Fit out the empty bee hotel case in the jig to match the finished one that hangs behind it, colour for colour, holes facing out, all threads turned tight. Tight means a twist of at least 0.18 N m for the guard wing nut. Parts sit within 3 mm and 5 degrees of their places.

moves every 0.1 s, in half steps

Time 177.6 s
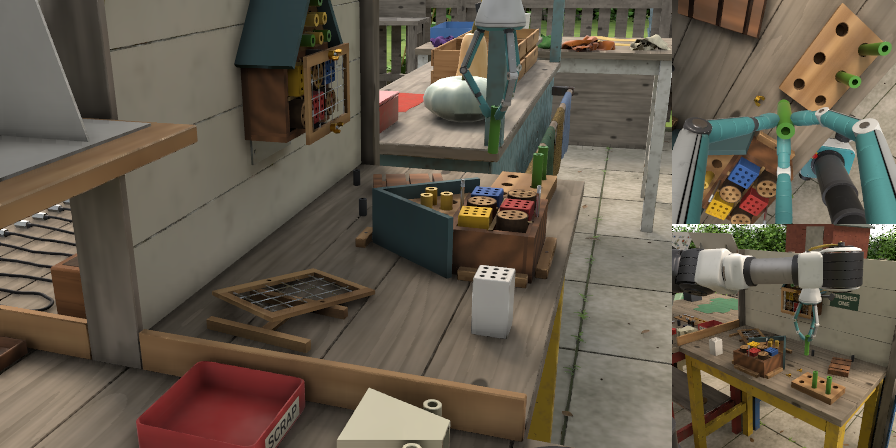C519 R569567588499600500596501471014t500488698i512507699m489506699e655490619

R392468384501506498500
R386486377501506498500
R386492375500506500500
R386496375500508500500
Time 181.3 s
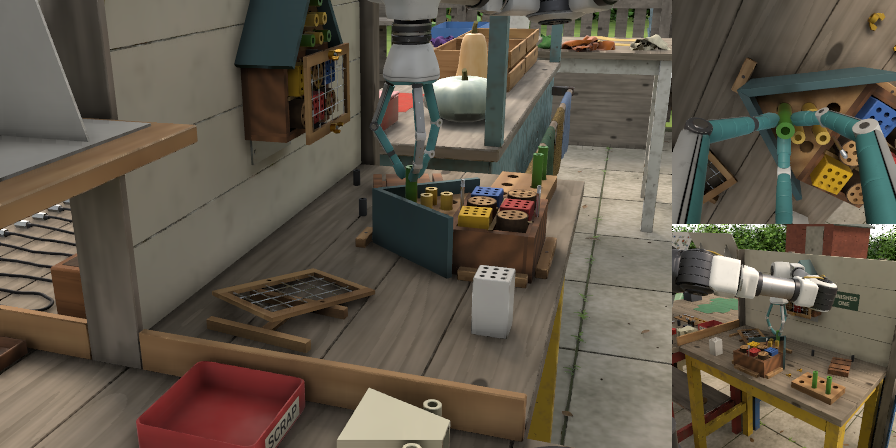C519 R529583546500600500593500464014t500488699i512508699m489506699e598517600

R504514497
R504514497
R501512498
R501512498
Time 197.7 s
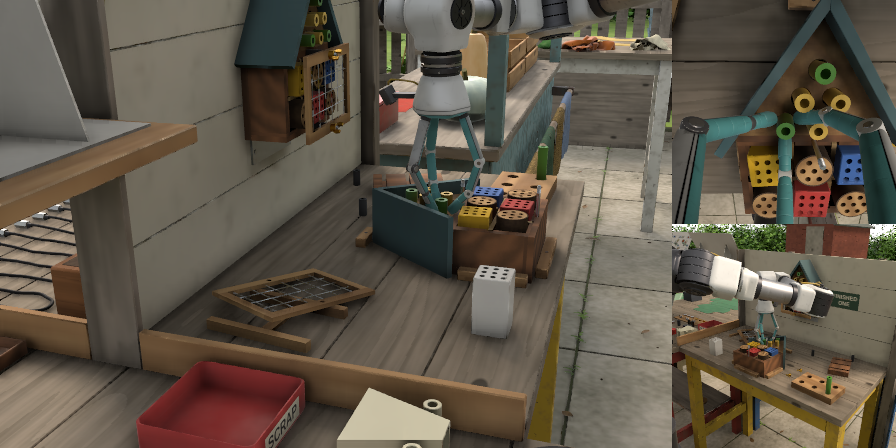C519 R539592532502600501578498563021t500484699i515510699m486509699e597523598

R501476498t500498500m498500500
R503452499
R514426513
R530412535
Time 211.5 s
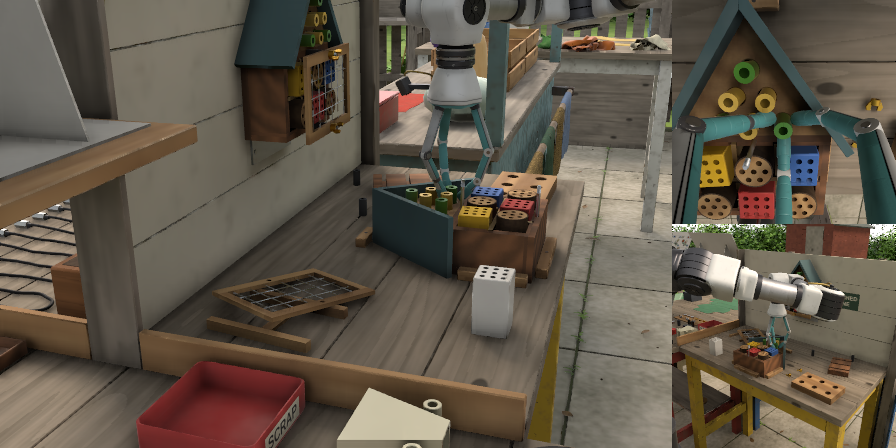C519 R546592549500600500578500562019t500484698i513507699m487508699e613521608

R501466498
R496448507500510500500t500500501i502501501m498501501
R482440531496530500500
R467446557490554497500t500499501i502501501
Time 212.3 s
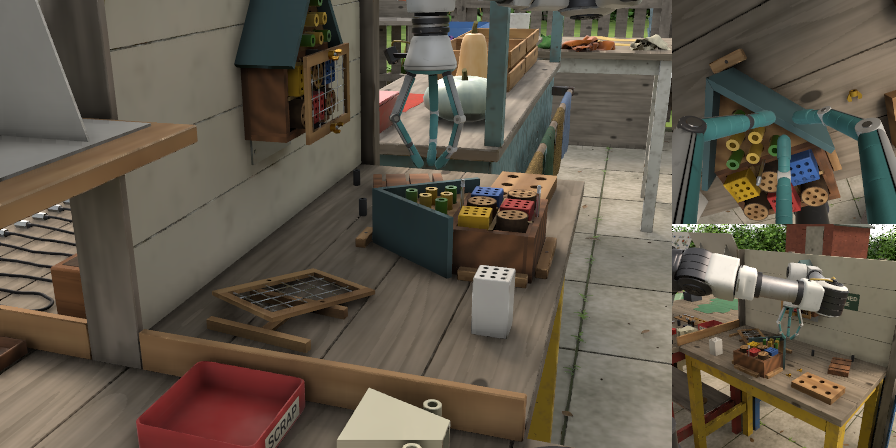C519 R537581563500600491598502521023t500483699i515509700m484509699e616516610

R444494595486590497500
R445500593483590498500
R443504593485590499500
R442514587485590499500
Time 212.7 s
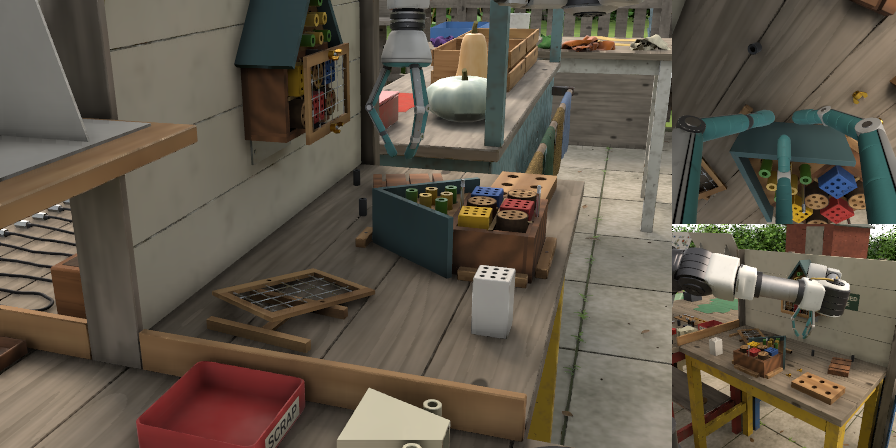C519 R528581577496599483596500473023t500482699i515509700m484509699e618515611

R438528581486588497500
R438546568486584497500
R439568546487572498500
R449578522492554498500
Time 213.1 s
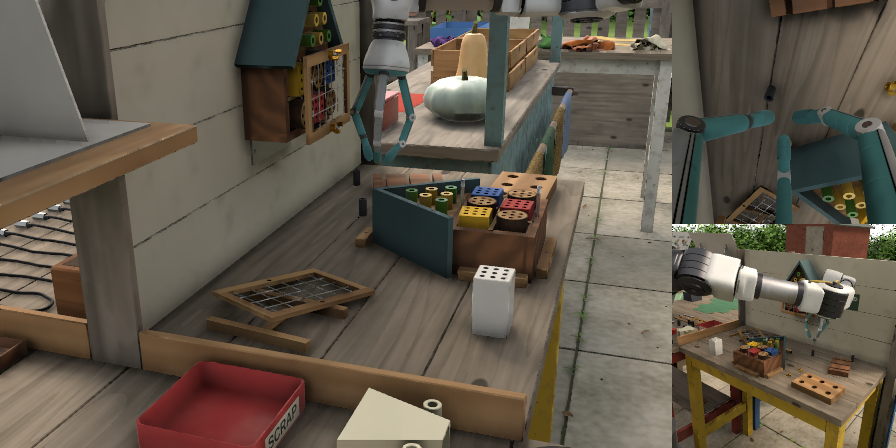C519 R517587589489597479574494433023t500482699i515509700m484509699e615518610

R463572502496532500500
R478554491499516502500
R490532488
hold
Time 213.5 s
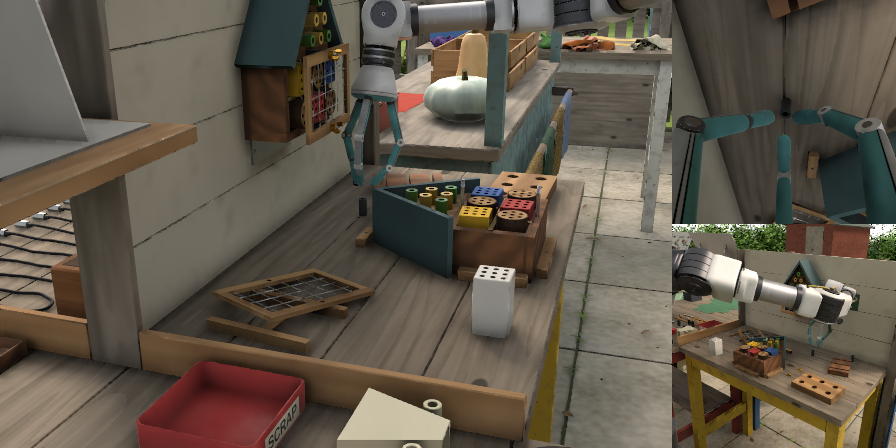C519 R512597589486597478564492423023t500482699i515509700m484509699e612523607

hold
R502498496500500500500
hold
hold
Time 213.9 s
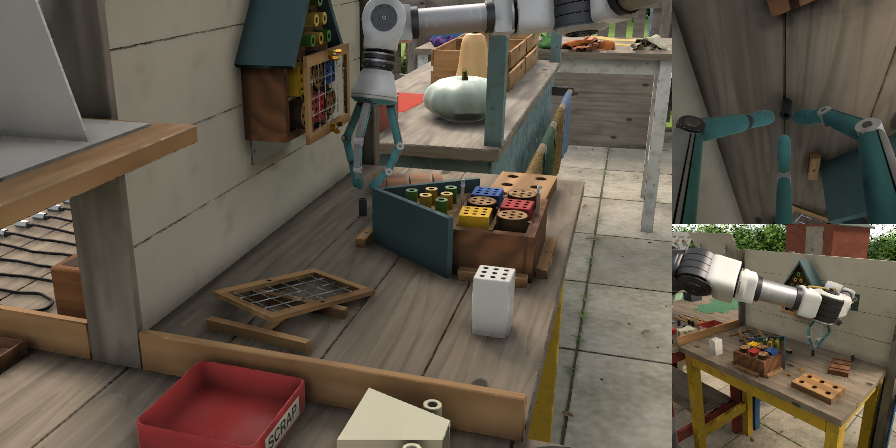C519 R512599589486597479563492423023t500482699i515509700m484509699e612523607

hold
hold
R502510496t500498500i503502500m498501500
R503522495t500497500m497502500
R504534493m498501500
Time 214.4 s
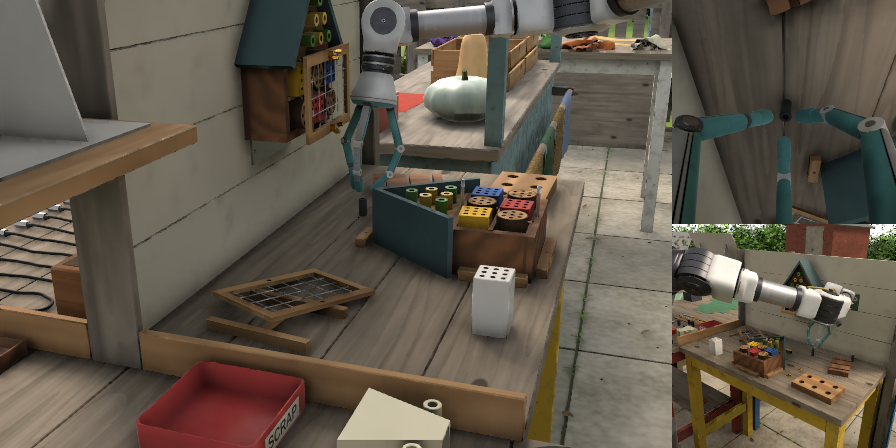C519 R512601588486597478563492423029t500479699i518510700m482511700e612524607

R501536494i501501500
R501536494
R501532494
hold
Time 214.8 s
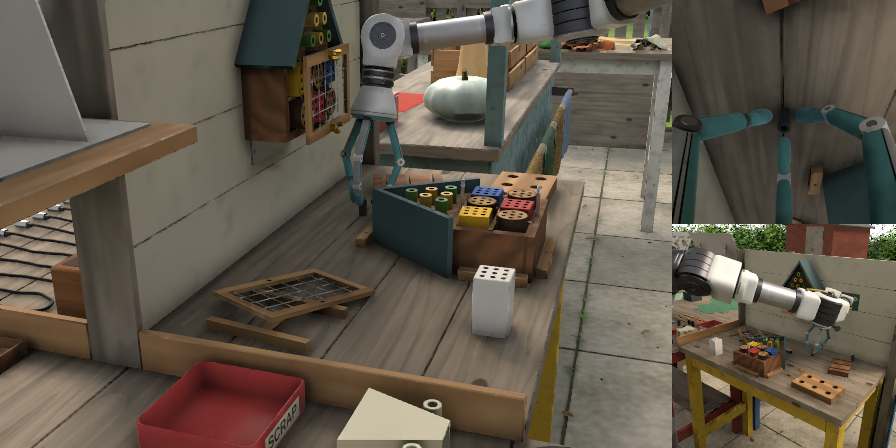C519 R512607588486597478563492423030t500479699i518511700m482511700e612526606

R502510496
hold
hold
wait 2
Rt500504500i496497500m504497500
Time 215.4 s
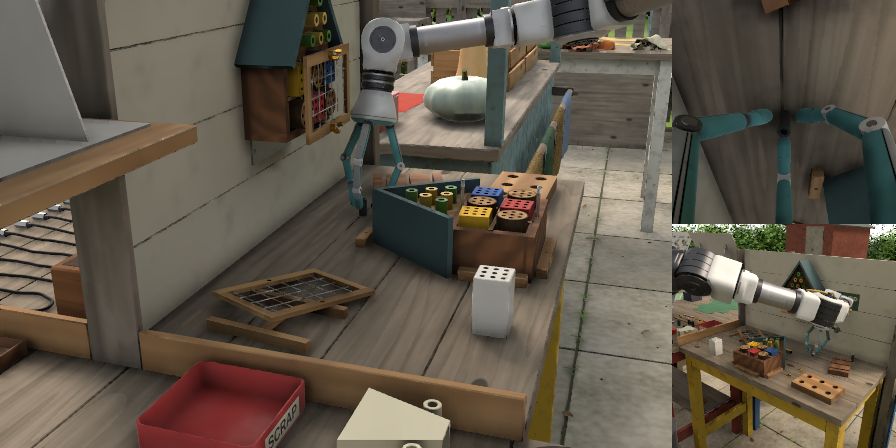C519 R512608588486597479563492423030t500479699i518511700m482511700e611527606

hold
Rt500504500i496497500m504498500
Rt500504500i495497500m505498500
Rt500504500m505498500
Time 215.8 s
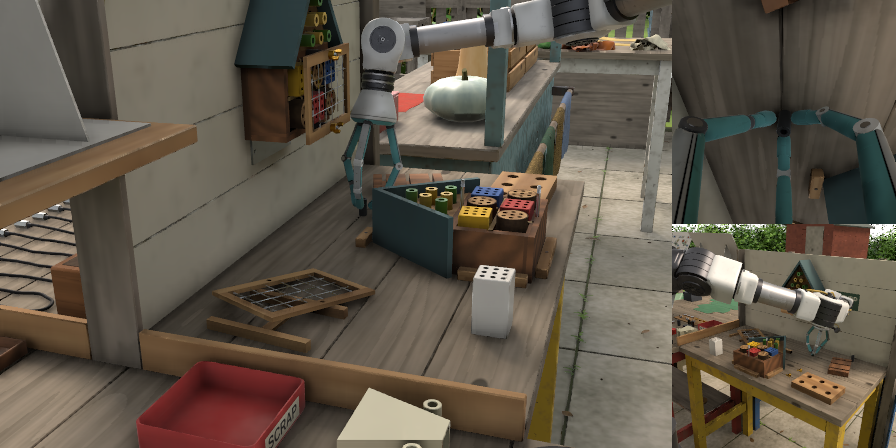C519 R512608588486597479563492423018t500484699i513507700m487508700e611527606

Rt500504500i495498500m504497500
Rt500504501i495497500m505497500
Rt500501499i496498498m504498498
Rt500505498i492495496m509495496
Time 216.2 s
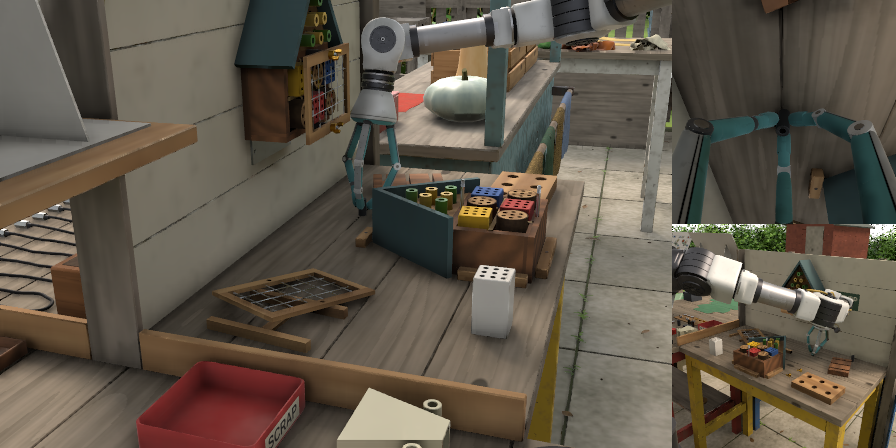C519 R512608588486597479563492423013t500486700i510506700m489506700e611527606

Rt500510496i487492494m514492494
R503482499t500511496i486492494
R505456503
R510422503500498500500
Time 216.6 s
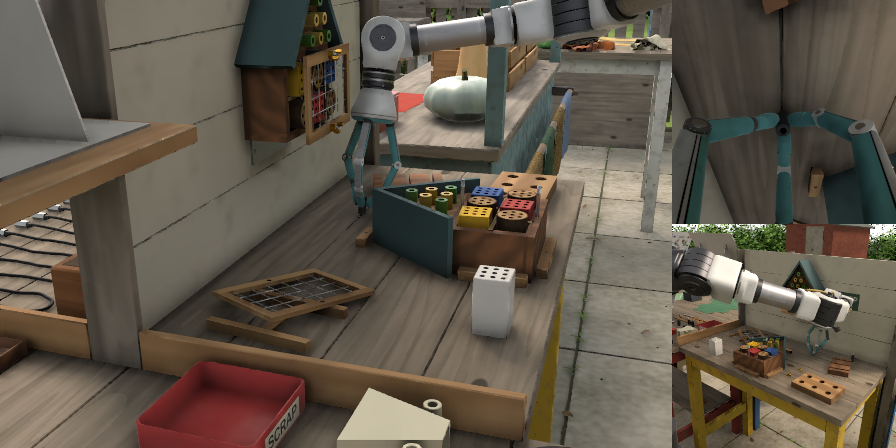C519 R512606588486597479563492423010t500488699i510505699m491506699e612526606

R515390501500494500500t500509497
R525372490500484500500
R536362473500470500500
R548370452500452500500
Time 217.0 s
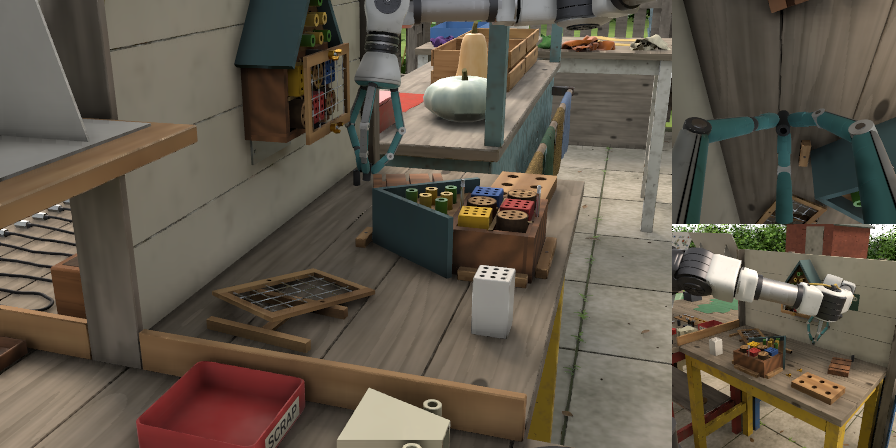C519 R514591588486597478567493426010t500488699i510505699m491506699e614520609

R559388429501434498500
R569416409499422497500
R574444394499414497500
R573466387498410499500
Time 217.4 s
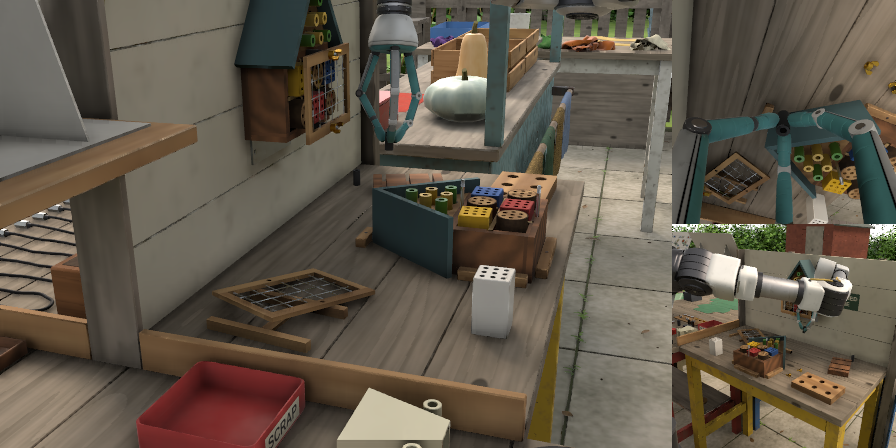C519 R523574577495597475588493453010t500488699i510505699m491506699e614516610

R574484385498408499500
R573492382498408499500
R573498380499408497500
R571500383500412500500
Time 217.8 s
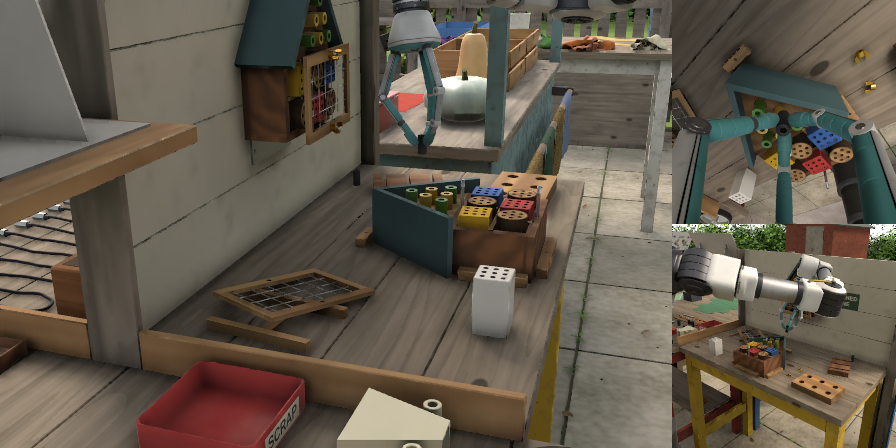C519 R536572557509597476600492506010t500488699i510505699m491506699e611518608

R569504387500414500500
R560510405500428500500
R547518427499446497500
R529520454499466497500
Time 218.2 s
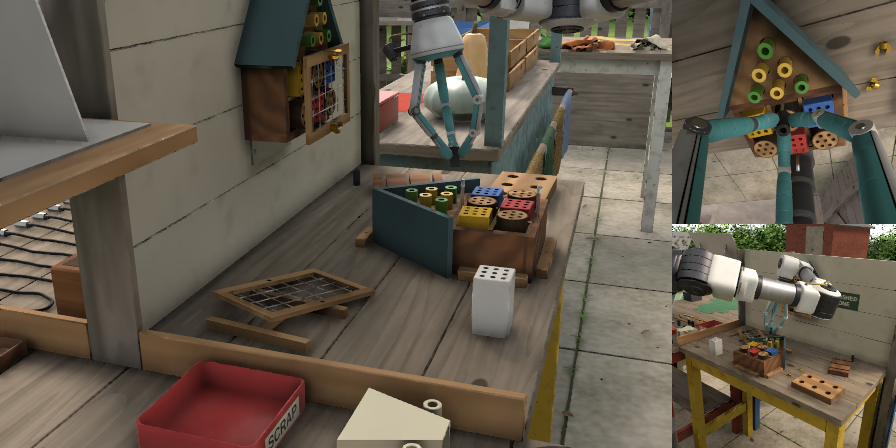C519 R546573543517597482590492543010t500488699i510505699m491506699e605522604

R516514477
R508506488
hold
hold
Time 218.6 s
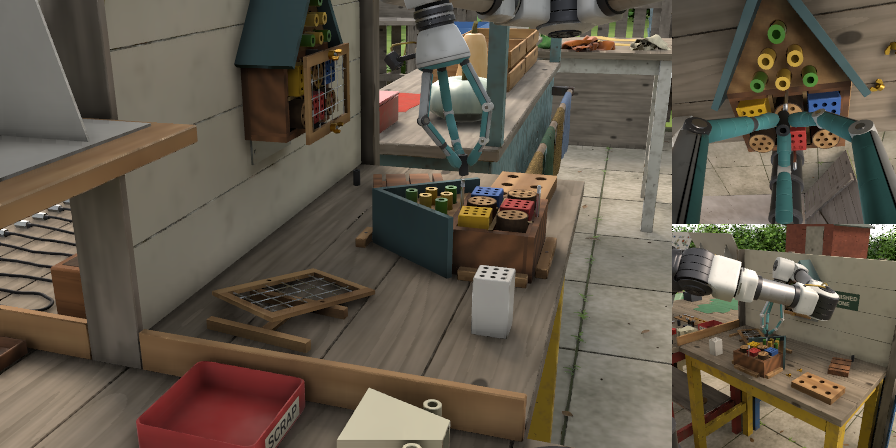C519 R548575539520597483585491552010t500488699i510505699m491506699e604523602

hold
R504498497505500507500
R506498496509500513500
R506498496512500517500
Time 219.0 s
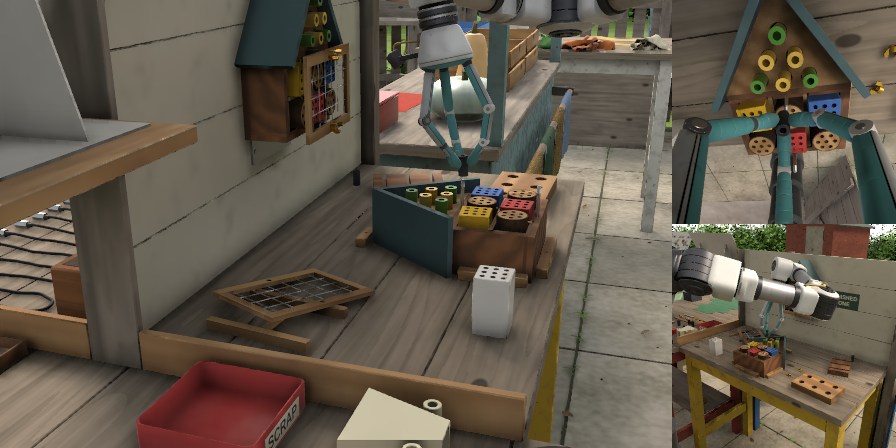C519 R548576538518597485585493552010t500488699i510505699m491506699e604523603

R508496497513500515500
R506498496508500511500
hold
R502498496
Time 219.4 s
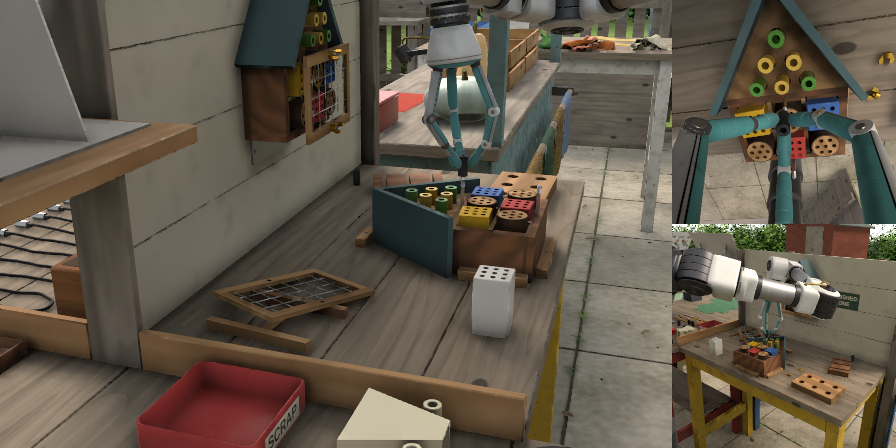C519 R548576539511599490585496552010t500488699i510505699m491506699e605522604

hold
hold
R502498496502500501500
R504500497503500504500
R504504497
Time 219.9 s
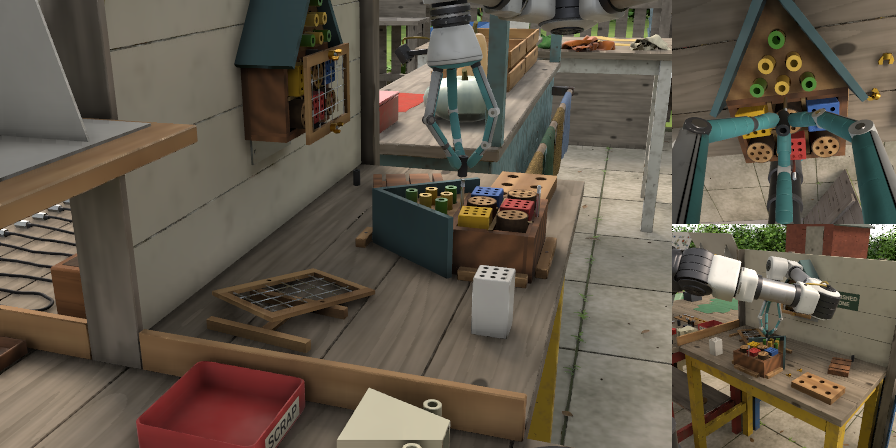C519 R548576539510599491585496552010t500488699i510505699m491506699e605522604

R503508499
R503510499
R503512499
R503514499
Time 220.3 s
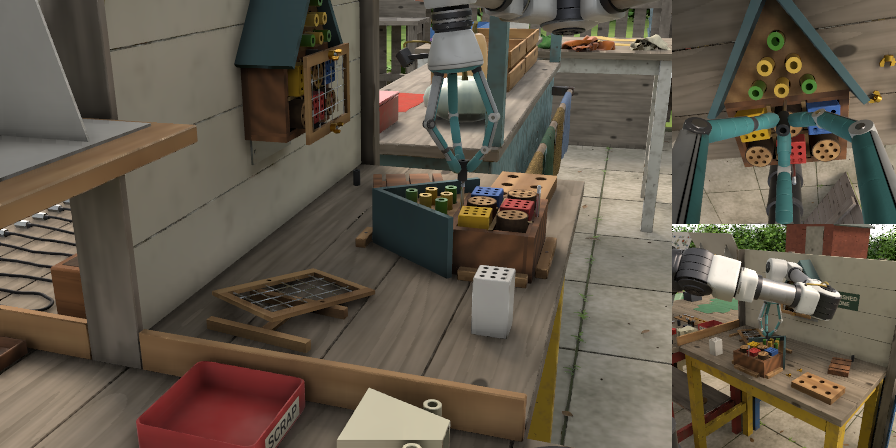C519 R548578539509599491585497552010t500488699i510505699m491506699e606522604

R503514499
R501514498
R501514498
R501514498
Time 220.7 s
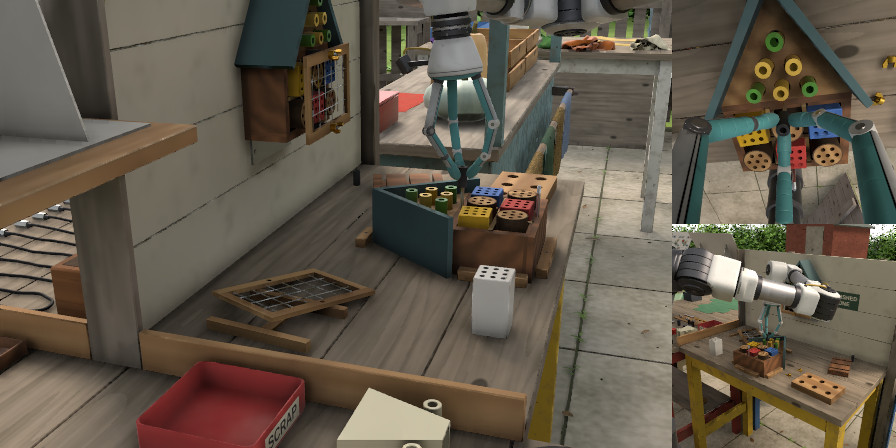C519 R548581539509599491585497552010t500488699i510505699m491506699e606523604

R501514498
R501514498
R500514500
R498514499i487491494m513491494
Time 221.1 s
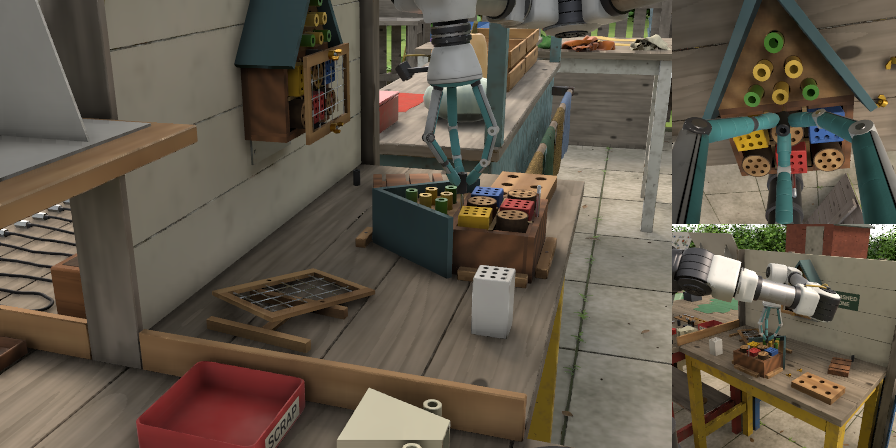C519 R548583539510599491585496552010t500488699i509506699m490506699e607523604

R498514499
R499512497
R501514498
R501514498
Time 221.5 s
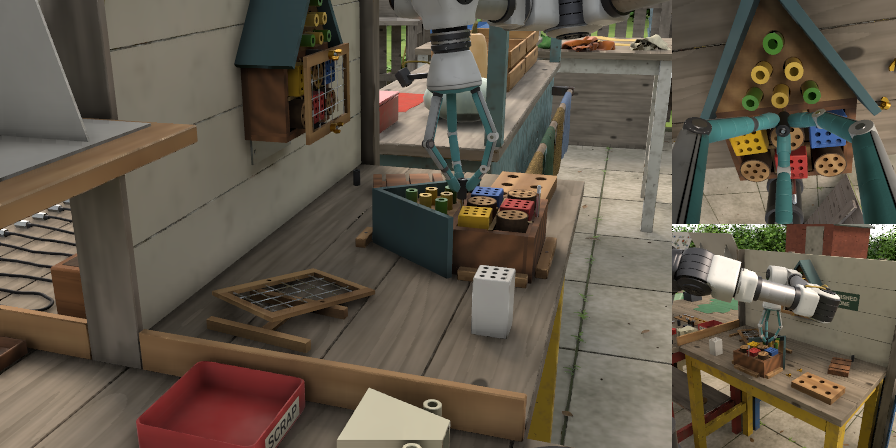C519 R548586539510599491585496552010t500488698i509505699m490505699e607524604

R500514500
R500512500
R501512498
R499514497i488492495m514492494
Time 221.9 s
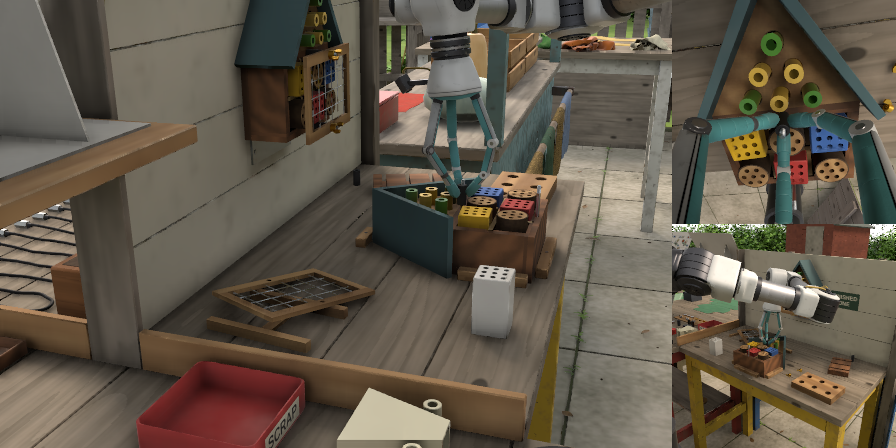C519 R548588539510599491585496552010t500488699i509505699m490505699e607525604

R499514497
R499514497
R500514500
R501496498
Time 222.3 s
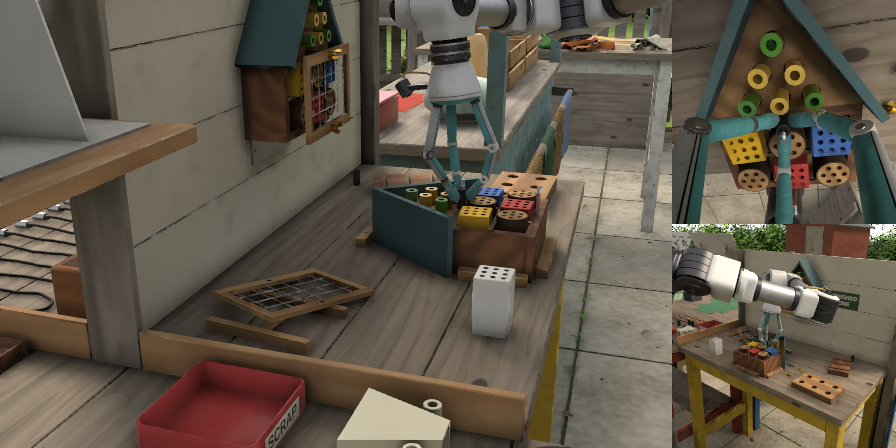C519 R548589539509599491585497552010t500488698i509506699m490506698e607525604

hold
hold
hold
hold
hold
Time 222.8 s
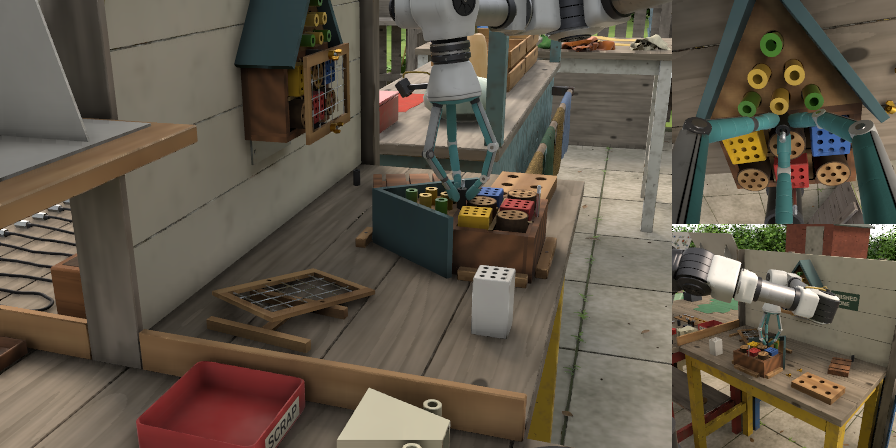C519 R548589539509599491585497552010t500488698i509506699m490506699e607525604

R500498500t500505498i493494497m508495497
Rt500501500i499499500m502499500
Rt500499500i501500500m499500500
Rt500498500i501501500m499501500
R501498498t500498500i502501500m499501500
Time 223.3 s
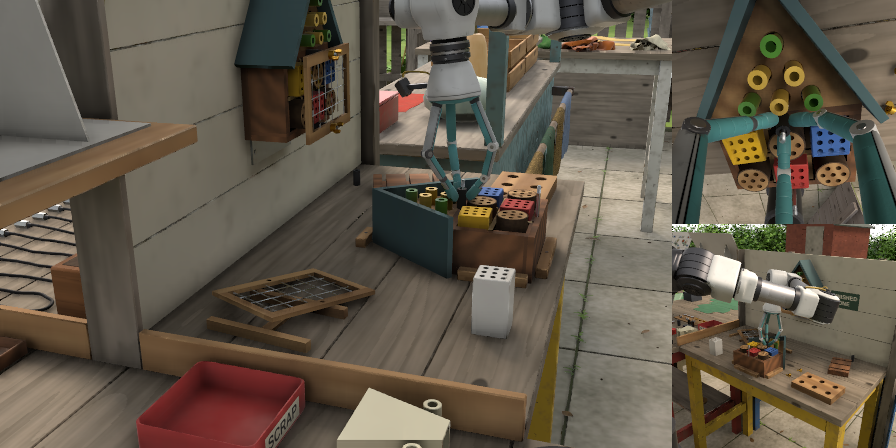C519 R548589539509599491585497552014t500487699i510506699m488507699e607525604

hold
R502490496t500501500
R501468498t500501500m500500499
R498444508
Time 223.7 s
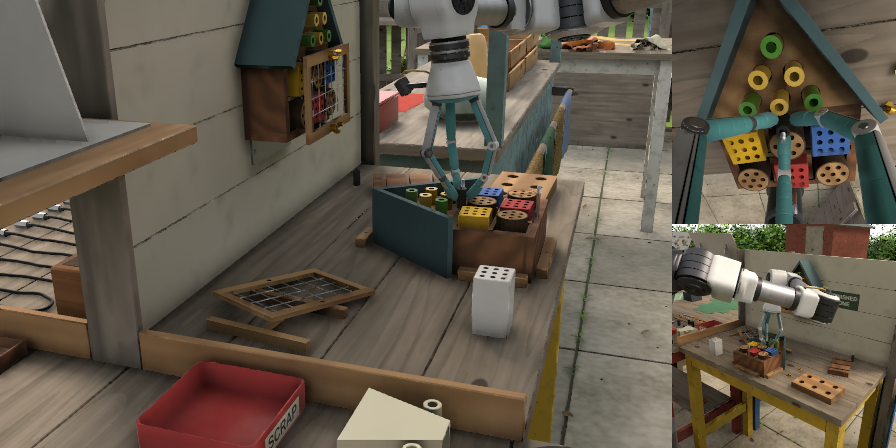C519 R548589539509599491585497552016t500486699i512507700m487508699e607525604

R495420529500504504500
R489416559503510508500
R482432596503516513500m503498499
R479456625504522515500t500499500i502501500m501498500
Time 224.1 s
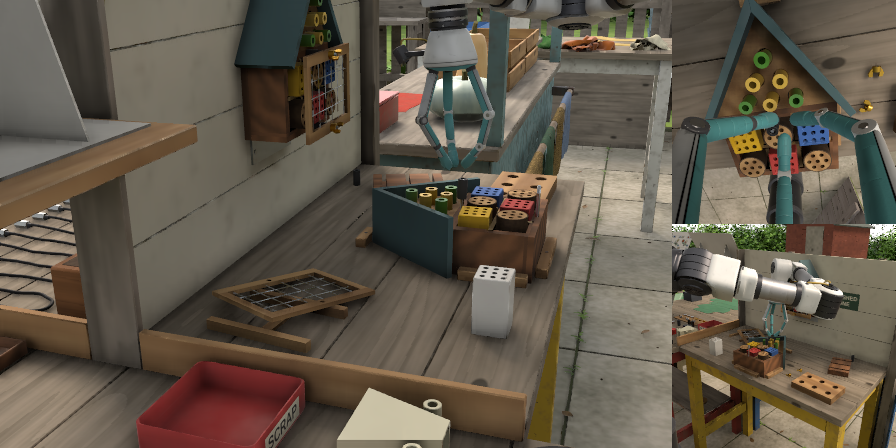C519 R546577546505600492587499549016t500486699i512507700m487508698e610519607

R476478644504524520500t500498501m499500501
R476488653506526521500i502501500
R476494653506526521500t500498501m499501501
R474496652506526521500t500499500
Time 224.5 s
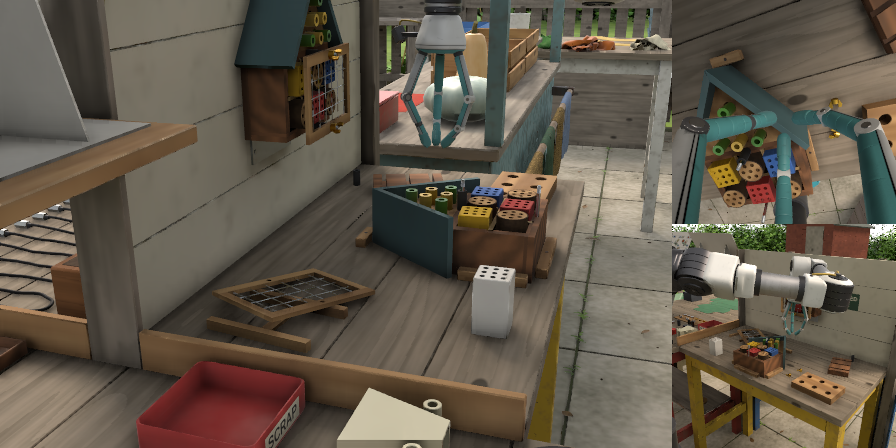C519 R541574570495600494593507536020t500484700i514509700m486508699e624510614

R474496652505526522500
R473496654506526523500
R475496655506528523500
R473496654507528521500
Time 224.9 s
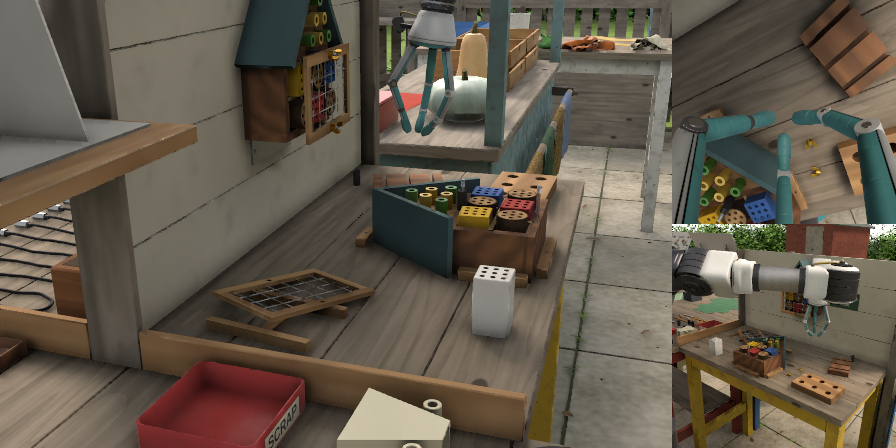C519 R536574594483598498596517523021t500483699i514509700m486508700e635501618

R472498651506526521500
R469504650506526521500
R461520643506524521500
R452542630505522518500
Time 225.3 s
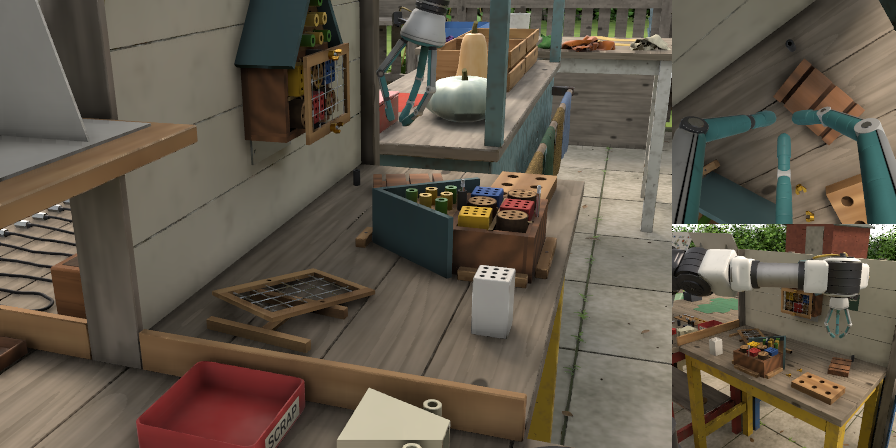C519 R530575618472596503596527510021t500483699i514509700m486508700e639496618

R438570608505518513500
R430590579504512511500
R429600550
R437594529
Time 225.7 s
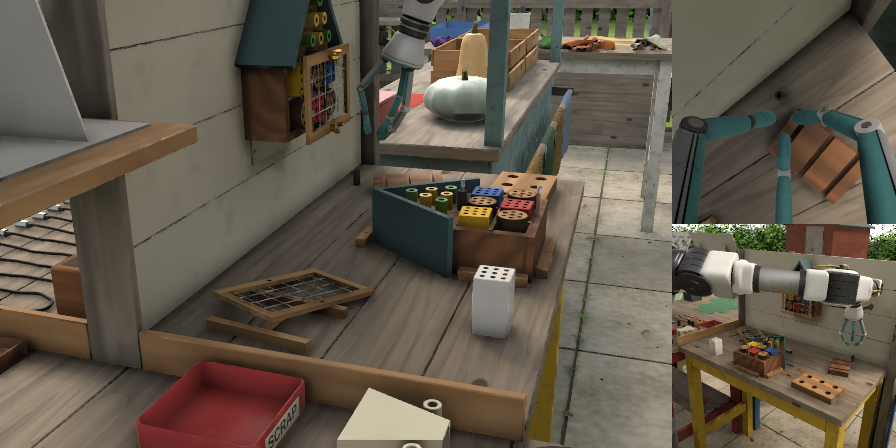C519 R519587634467594507594533503021t500483699i514509700m486508700e632506617

R451574514
R466552506
hold
hold
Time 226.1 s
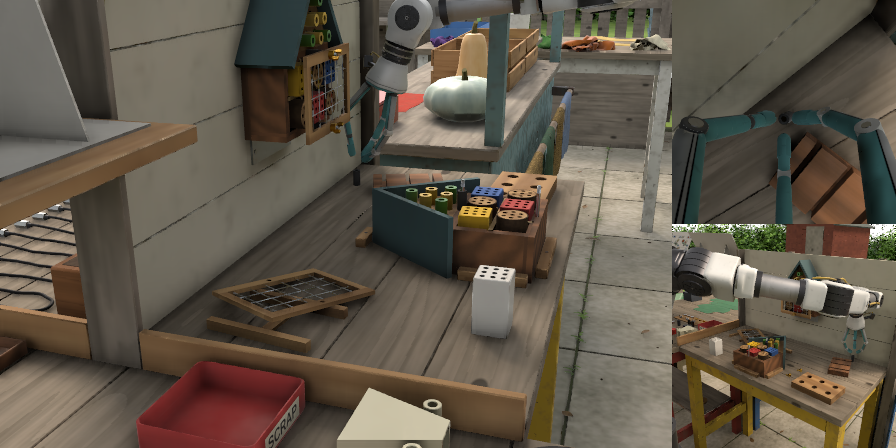C519 R512598637467594507594533503021t500483699i514509700m486508700e624514614

hold
hold
hold
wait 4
R500510496t500496500i504502500m496502500
